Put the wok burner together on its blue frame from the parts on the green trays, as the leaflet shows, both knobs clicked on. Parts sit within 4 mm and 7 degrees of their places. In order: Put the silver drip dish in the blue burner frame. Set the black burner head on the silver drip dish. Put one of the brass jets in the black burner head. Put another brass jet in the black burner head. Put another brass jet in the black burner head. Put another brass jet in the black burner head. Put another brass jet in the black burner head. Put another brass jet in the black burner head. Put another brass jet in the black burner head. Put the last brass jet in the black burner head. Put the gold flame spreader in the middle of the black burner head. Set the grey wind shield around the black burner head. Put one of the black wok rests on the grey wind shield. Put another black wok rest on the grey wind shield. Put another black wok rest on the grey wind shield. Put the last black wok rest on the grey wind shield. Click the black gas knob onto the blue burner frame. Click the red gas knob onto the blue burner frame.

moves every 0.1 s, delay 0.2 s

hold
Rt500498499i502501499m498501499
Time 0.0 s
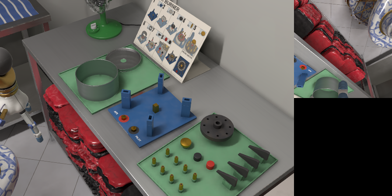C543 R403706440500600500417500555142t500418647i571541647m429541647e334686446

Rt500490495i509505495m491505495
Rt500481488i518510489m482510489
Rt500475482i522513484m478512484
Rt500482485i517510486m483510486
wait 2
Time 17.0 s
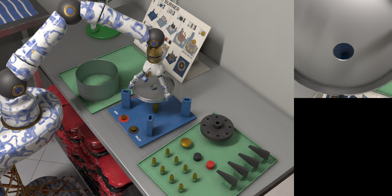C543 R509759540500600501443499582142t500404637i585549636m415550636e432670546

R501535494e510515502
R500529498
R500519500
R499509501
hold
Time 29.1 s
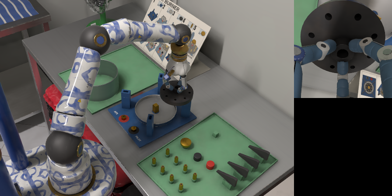C543 R526744529500600500452500588025t500481645i516509646m480511646e456662492

R470517515i469488480
R477513511500501500500
R485509507
R491506503
R496500501
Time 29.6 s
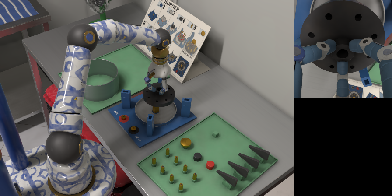C543 R512754537500600500454500589025t500481645i516509646m479511646e449663494

R498497500
hold
hold
R500495499
hold
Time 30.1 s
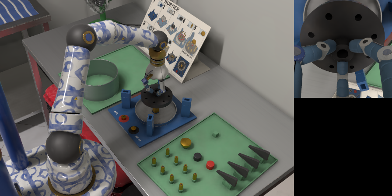C543 R510756538500600500454500589025t500481645i516509646m479511646e448664495

hold
R500495498
Rt499521488i470488479
hold
R499495499
hold
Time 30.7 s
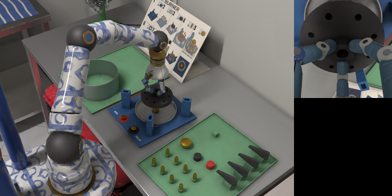C543 R511756537500600500454500589025t500481645i516509646m479511646e448663495

R499496499501499500500
R498498498502498500500
R497501498502498499500t499521489i470489480m533482476
R498503499
R499503499
hold
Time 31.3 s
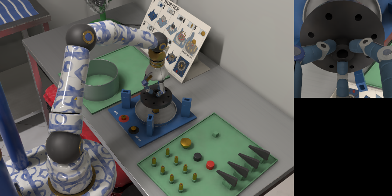C543 R510757537501600502452499588025t500481645i516509646m479511646e447663494

R499496499
hold
hold
hold
R500500499
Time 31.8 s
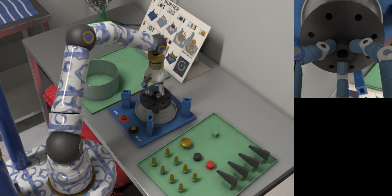C543 R510759537501600502452499588025t500481645i516509646m479511646e447663495

R500505499
R500508499
R500508500
R499507499
R499506499t499520489i470489481
hold
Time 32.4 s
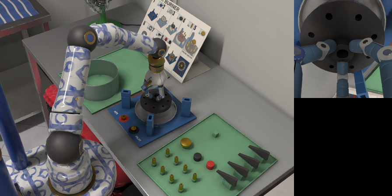C543 R510763537501600502452499588025t500481645i516509646m479511646e448665496

hold
R500501500t499515493i478490487m527486484
Rt500505498i492497497m510495496
Rt500499500i500501500m499500500
R500500500t500499500i501501500m499501500
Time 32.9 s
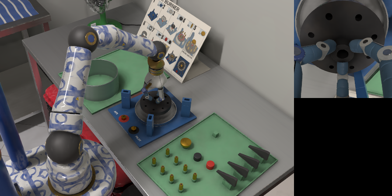C543 R510766537501600502452499588026t500480645i516509646m479511646e449666497

Rt500498500i501501500m499501500
Rt500498500i501501500m499501500
Rt500494500i506504500m496503500
Rt500490501i511507500m493504500
Rt500492501i509505500m495503500
Rm498502500
hold
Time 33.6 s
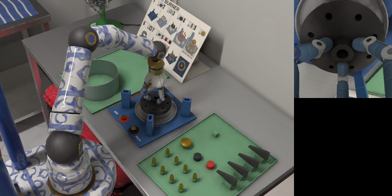C543 R510766537501600502452499588043t500471646i524514646m473515647e449666497

hold
hold
hold
R500500500
Re498502503
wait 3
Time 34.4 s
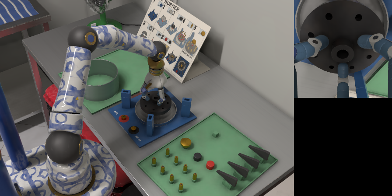C543 R510766537501600502452499588049t500468647i528516646m472516647e448666497

R500492499
R501484495500501500500t500503500i498499500m503498500
R503479484500502500500t500505500i496498500m505497500
R505479471500504501500t500505500
R508484460499506501500t500505500i496498500m505497500
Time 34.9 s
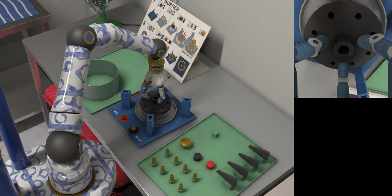C543 R510762535501600502453499588046t500470647i527516646m473516647e448664496

R510490452499506500500t500504500i496498500m504497500e500483482
R510495449499506500500t500503500i496497500e501485482
R510498448499507500500t500503499i497498499m504498499e504487483
R511501448499507500500t500508497i491495496m510495496
R510506449498507500500t500501500i499499500m501500500
